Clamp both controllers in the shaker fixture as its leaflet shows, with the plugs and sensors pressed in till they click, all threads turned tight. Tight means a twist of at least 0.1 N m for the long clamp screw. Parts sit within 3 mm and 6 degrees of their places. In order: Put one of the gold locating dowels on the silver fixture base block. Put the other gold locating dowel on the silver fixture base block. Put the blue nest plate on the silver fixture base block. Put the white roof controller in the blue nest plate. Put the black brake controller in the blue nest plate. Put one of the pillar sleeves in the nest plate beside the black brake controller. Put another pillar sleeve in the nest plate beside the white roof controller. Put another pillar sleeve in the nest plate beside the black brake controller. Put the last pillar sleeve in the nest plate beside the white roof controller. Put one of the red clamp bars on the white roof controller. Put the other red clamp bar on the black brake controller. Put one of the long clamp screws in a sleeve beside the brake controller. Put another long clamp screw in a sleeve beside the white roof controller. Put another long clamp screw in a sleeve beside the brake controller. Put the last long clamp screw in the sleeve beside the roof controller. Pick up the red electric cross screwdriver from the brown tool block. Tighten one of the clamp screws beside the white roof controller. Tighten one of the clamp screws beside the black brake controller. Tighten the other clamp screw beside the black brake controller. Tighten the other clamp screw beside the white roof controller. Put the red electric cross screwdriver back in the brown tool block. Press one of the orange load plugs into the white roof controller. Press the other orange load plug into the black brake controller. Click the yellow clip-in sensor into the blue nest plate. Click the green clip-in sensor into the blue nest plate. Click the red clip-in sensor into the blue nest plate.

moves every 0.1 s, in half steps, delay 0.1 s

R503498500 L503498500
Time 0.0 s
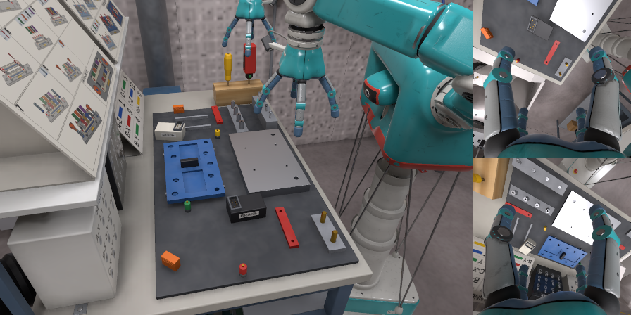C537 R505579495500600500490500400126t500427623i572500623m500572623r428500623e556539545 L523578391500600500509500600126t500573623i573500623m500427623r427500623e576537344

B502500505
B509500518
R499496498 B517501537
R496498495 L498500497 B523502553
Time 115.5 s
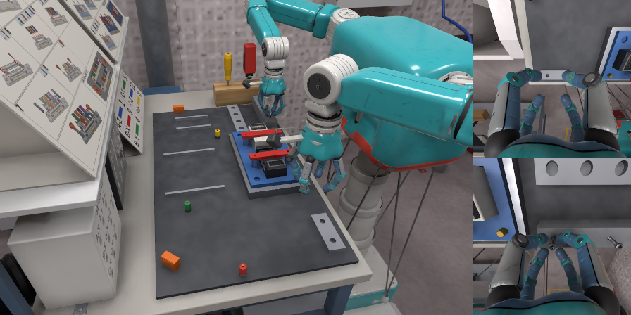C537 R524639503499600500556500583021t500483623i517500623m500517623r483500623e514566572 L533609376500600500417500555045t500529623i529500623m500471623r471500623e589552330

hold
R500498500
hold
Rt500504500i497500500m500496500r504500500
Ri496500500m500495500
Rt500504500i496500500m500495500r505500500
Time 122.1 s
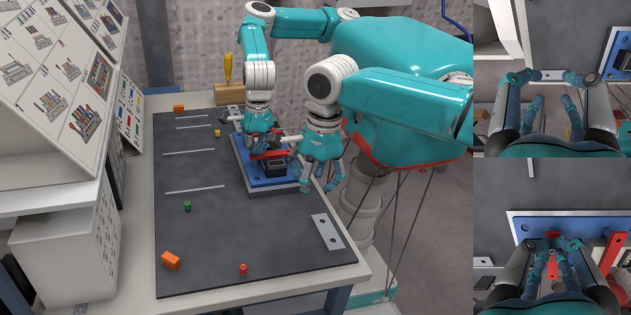C537 R508631436499600500556500583000t500493623i507500623m500506623r494500623e511567508 L533609376500600500417500555045t500529623i529500623m500471623r471500623e589552330

R503500500i484498490m502485491r515498491
Ri484498490m502485491r515498491
Ri484498490m502485491r515498491
Rt500509495i488498493m501489494r511498493
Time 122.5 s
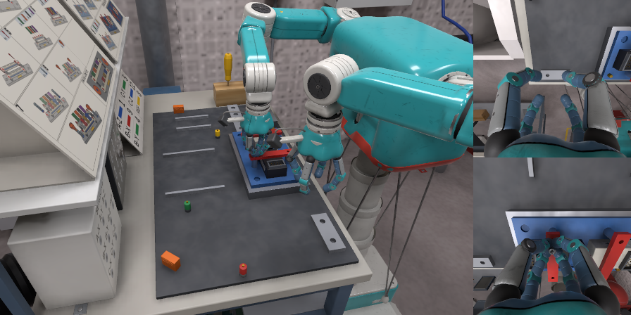C537 R508632435500600500556500583000t500493623i507500623m500506623r494500623e511567507 L533609376500600500417500555045t500529623i529500623m500471623r471500623e589552330

Rt500503498i496499498m500496498r504499498
R501494502t500499500i501500500m500501500r499500500
Rt500498500i502500500m500502500r498500500
R502494499t500497500i503500500m500503500r497500500
R502494499t500496500i504500500m500504500r496500500
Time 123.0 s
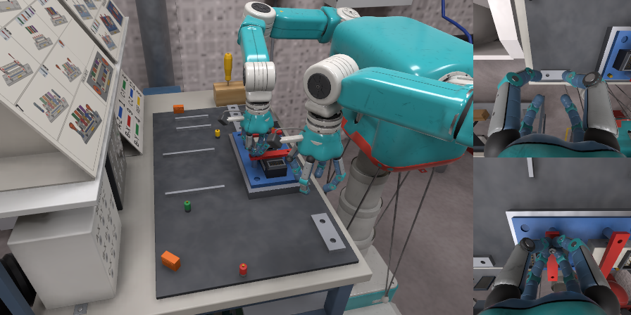C537 R508632436500600500556500583004t500491623i509500623m500508624r492500623e511567508 L533609376500600500417500555045t500529623i529500623m500471623r471500623e589552330

R503490500t500492500i508500500m500509500r491500500
R504472505t500494500
R504456512i505500500
R507466544m500503500
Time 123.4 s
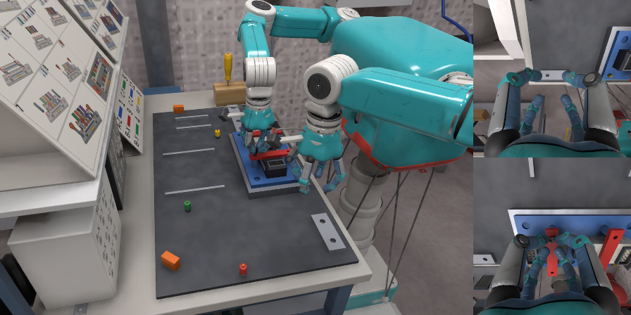C537 R509628436500600500556501583018t500484623i516500623m500515623r485500623e511566508 L533609376500600500417500555045t500529623i529500623m500471623r471500623e589552330

R515486578t500499500
R517498594
R516502597
R518502596
